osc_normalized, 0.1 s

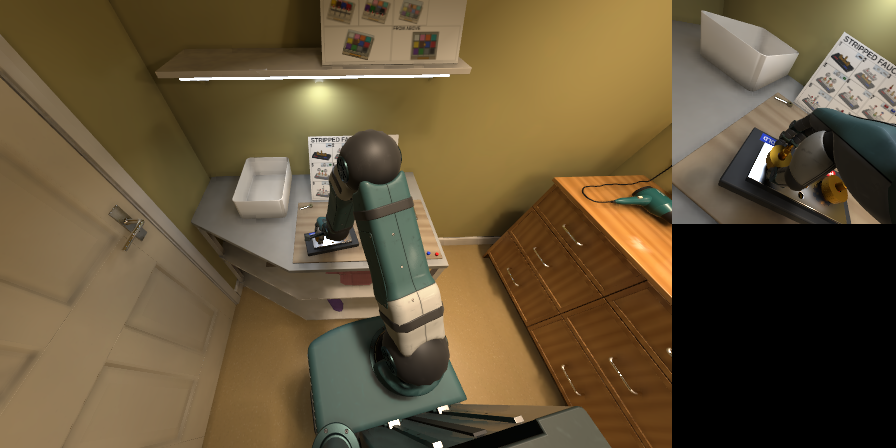R 543 113 71, 3 21 -98, 100 -9 1, 28, tips 14 25 124, 24 68 125, 6 69 124. Base. Head -12 52. Camera 14 157 821, 61 -13 -78, -21 -98 0

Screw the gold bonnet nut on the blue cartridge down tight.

[-0.003, -0.006, -0.001, 0.205, -0.076, -0.202, 0.72, -0.001, 0.012, -0.003, -0.004, -0.012, -0.004, 0.000, 0.000, 0.000, 0.000, 0.000, 0.000, 0.000, 0.000]
